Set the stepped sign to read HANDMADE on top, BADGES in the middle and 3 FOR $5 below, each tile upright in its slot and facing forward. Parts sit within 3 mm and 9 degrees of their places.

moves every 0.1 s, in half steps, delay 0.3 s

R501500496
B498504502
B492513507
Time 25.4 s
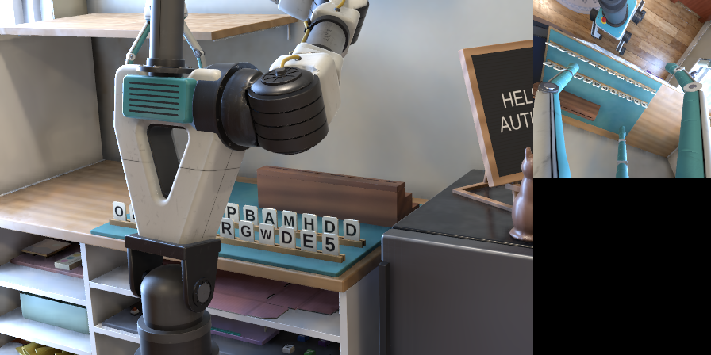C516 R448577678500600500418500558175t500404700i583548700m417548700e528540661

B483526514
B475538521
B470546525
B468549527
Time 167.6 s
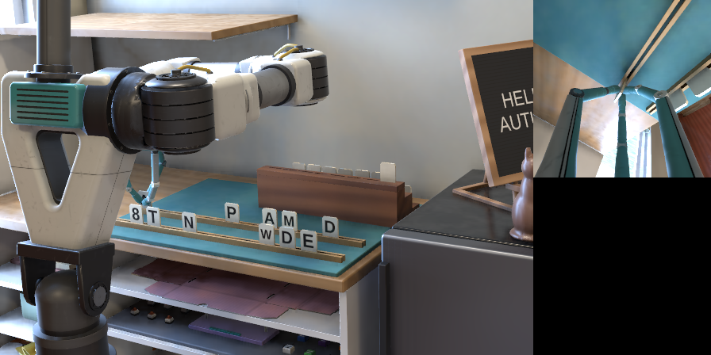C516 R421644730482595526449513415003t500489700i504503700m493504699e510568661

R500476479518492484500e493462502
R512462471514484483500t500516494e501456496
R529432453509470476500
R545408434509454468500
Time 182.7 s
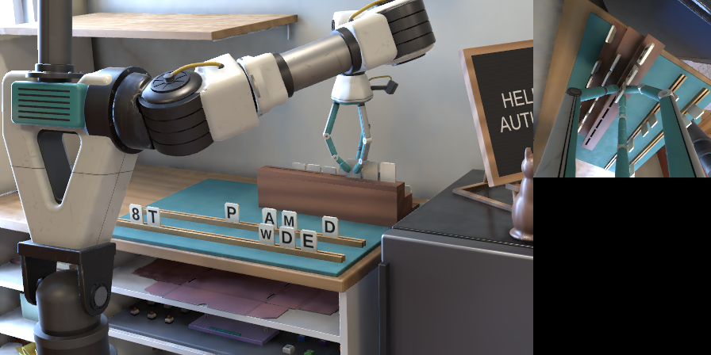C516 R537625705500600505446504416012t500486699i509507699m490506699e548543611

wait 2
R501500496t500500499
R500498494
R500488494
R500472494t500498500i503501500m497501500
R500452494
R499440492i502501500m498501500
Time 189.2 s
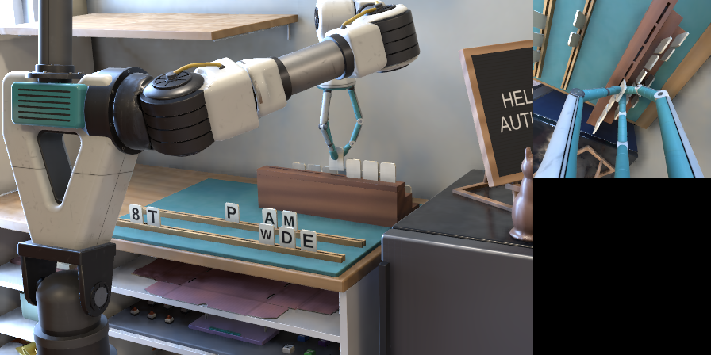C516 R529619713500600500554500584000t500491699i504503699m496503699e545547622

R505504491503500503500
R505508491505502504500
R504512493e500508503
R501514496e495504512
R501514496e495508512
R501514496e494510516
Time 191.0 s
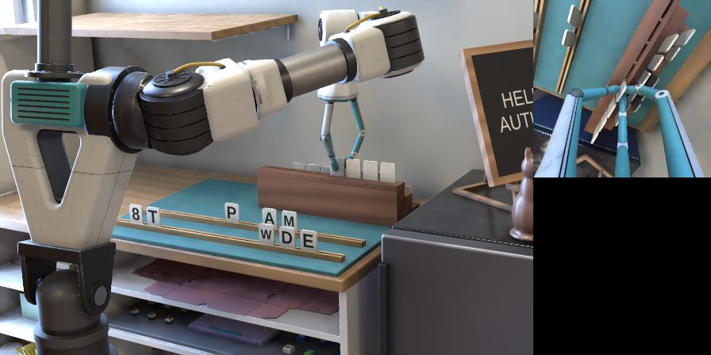C516 R530625712498600502555499584005t500489699i506505700m494505699e546549620

Rt500501500i504502500m496502500
Rt500501501
Rt500500501m498500501
hold
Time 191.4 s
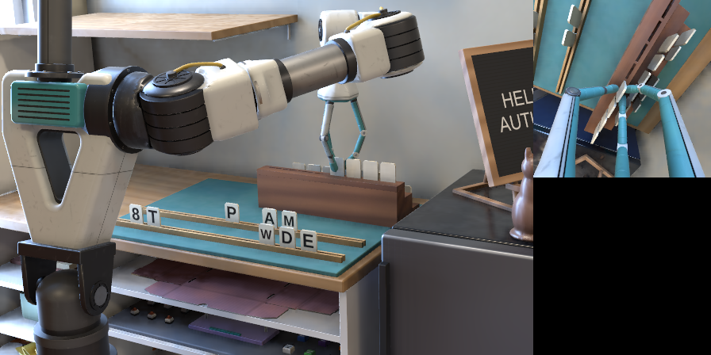C516 R530625712498600502555499584011t500485699i509506699m491506699e546550620

hold
R501500498
R501498498
R501488498
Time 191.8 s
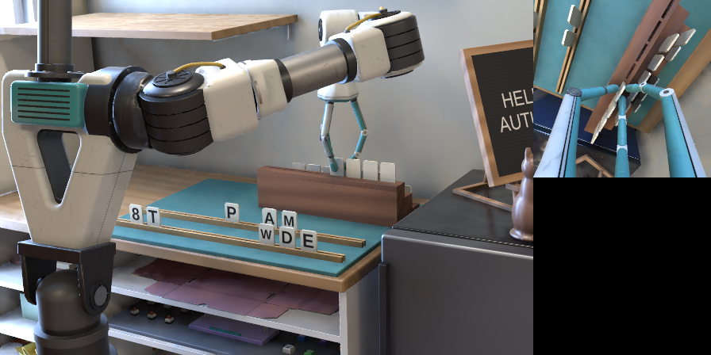C516 R530625712498600502555499584016t500486699i512507699m487507700e546549620

R500474497t500497500i502501500m498501500
R497452495
R492442488500498500500i502501500
R479450475m499501500
R465470458
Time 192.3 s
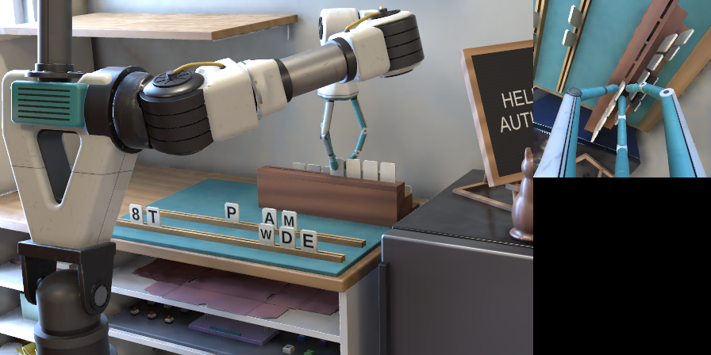C516 R530623712498600502555499584016t500485699i513508699m487507700e546549620

R445502435498498499500
R426528417e514504470
R412558403498496499500e517514467
R406578397497496500500e516522472
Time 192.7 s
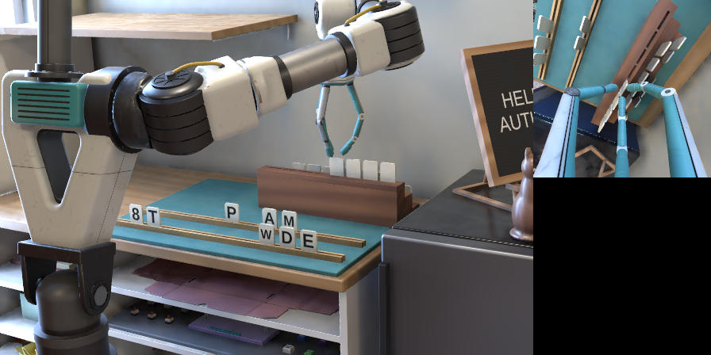C516 R527616709498600502554499584021t500483699i514509699m485508700e546546618

R414588404497496500500
R428586418
R446566439499498502500
R464546459499498502500
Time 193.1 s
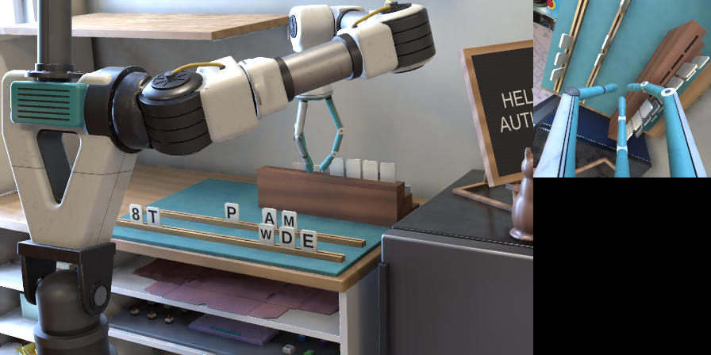C516 R514622696500600501553499585021t500483699i514509699m485509700e550547610

R479526475
hold
hold
R500502497
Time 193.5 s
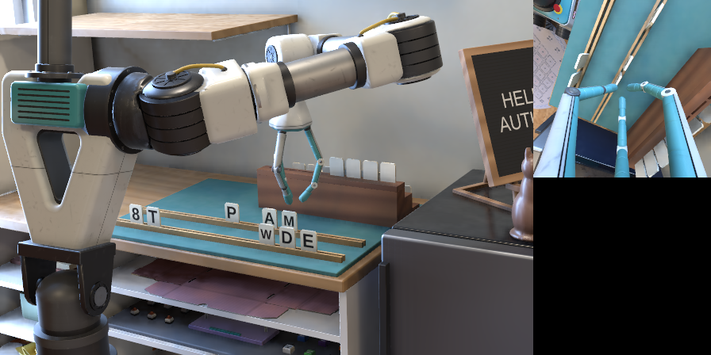C516 R504634685500600500552500586021t500483699i514509699m485509700e552551607

hold
hold
R500514497
R498528496t500503500i498499500m503498500
R500542494t500505500i496497500m505497500
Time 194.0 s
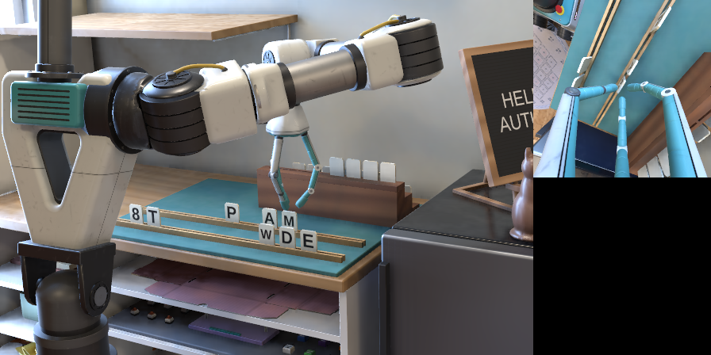C516 R503636683500600500551500586021t500483699i514509699m485509700e552551607

R500544497t500505500
R501536496t500505500i496497500m505497500
R500526497t500505500i496498500m505497500
Rt500505500i496498500m505497500
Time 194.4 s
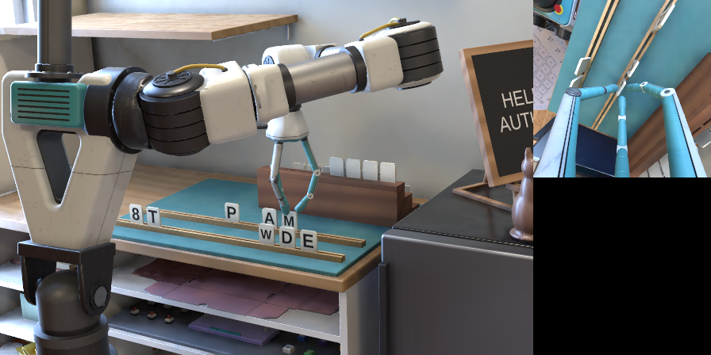C516 R503639683499600500551500586016t500486699i513508699m488507700e552553608

Rt500500499i496498500m501499500
Rt500499499i496497500
Rt500499500i496497500
R501498496i499499499m502498499
